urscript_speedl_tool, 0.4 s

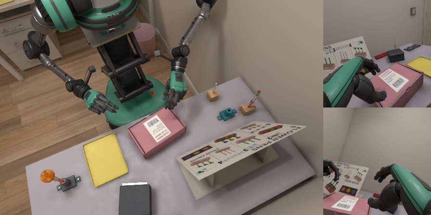R -226 762 408, 81 46 -36, 21 -80 -56, 50, tips 15 14 125, 23 79 126, 7 80 125, -10 40 66, -22 39 60. L -10 792 448, -38 81 -44, -23 38 90, 52, tips 15 -12 125, 24 -79 125, 6 -79 126, -10 -41 66, -22 -39 60. Camera 950, -4 88 47, 100 4 0

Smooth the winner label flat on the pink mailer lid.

speedl(in_tool([0.000, 0.000, 0.000, 0.00, 0.00, 0.00]), a=5) # right
rq_move(122) # right
set_thumb([0.000, 0.000, 0.000]) # right
set_index([0.000, 0.000, 0.000]) # right
set_middle([0.000, 0.000, 0.000]) # right
set_ring([0.000, 0.000, 0.000]) # right
set_little([0.000, 0.000, 0.000]) # right
speedl(in_tool([-0.051, 0.035, -0.114, 0.00, 0.00, 0.00]), a=5) # left
rq_move(121) # left
set_thumb([0.000, 0.000, 0.000]) # left
set_index([0.000, 0.000, 0.000]) # left
set_middle([0.000, 0.000, 0.000]) # left
set_ring([0.000, 0.000, 0.000]) # left
set_little([0.000, 0.000, 0.000]) # left
